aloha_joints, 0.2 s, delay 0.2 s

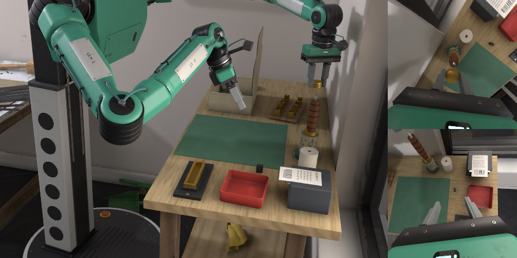R joints 57 31 -62 120 45 -94 -128, 557 -62 234, 46 19 -87, 37 -93 0, 62. L joints 96 21 -104 64 100 -82 164, 748 147 255, 2 0 -100, -84 -54 -2, 33. Torso joints 715. Base. Camera 867 -1295 716, -31 85 -42, 93 36 4
[1.682, 0.364, -1.812, 1.109, 1.739, -1.424, 2.863, 0.30, 0.997, 0.533, -1.090, 2.101, 0.777, -1.633, -2.236, 0.56, 0.715, 0.000, 0.000, 0.000]

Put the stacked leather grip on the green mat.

[1.803, 0.611, -1.855, 1.457, 1.620, -1.385, 2.877, 0.22, 1.004, 0.500, -1.099, 2.066, 0.764, -1.635, -2.227, 0.56, 0.714, 0.000, 0.000, 0.000]
